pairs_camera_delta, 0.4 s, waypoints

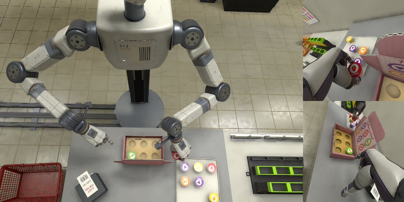R -257 189 1020, -4 38 92, 89 44 -15, 72, tips 15 -12 123, 15 106 124, 6 44 75, -10 40 66, -21 39 60. L 130 280 1023, -12 46 88, -71 -66 25, 24, tips 15 -19 124, 15 -72 125, 6 -45 63, -10 -42 56, -22 -42 51. Base. Camera 1987, 4 -38 -92

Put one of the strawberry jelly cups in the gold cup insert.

R: position x=+0 y=+0 z=+0 rotation rx=+0.1 ry=+0.1 rz=+0.0 grip=-1 thumb thumb_x=+0 thumb_y=+0 thumb_z=+0 index index_x=+0 index_y=+0 index_z=+0 middle middle_x=+0 middle_y=-1 middle_z=+0 ring ring_x=+0 ring_y=+0 ring_z=+0 little little_x=+0 little_y=+0 little_z=+0 | L: position x=-95 y=-20 z=+15 rotation rx=+0.4 ry=-0.1 rz=+0.1 grip=-15 thumb thumb_x=+0 thumb_y=-11 thumb_z=-2 index index_x=+1 index_y=+10 index_z=-2 middle middle_x=+0 middle_y=+0 middle_z=+0 ring ring_x=+0 ring_y=+0 ring_z=+0 little little_x=+0 little_y=+0 little_z=+0 | base forward=+0 left=+0 turn_left=+0.0
